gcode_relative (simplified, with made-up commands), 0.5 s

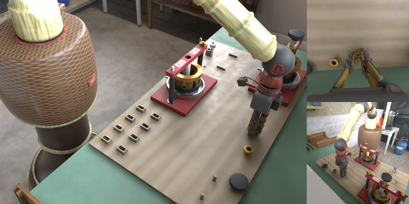R 818 -76 799, 0 1 -100, 39 92 1, 17. Camera 663 -780 1530, -19 70 -69, 96 26 0

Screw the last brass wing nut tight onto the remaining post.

G91 G1 X-56.4 Y12.8 Z51.1 A-0.1 B0.2 C27.8 S9.7
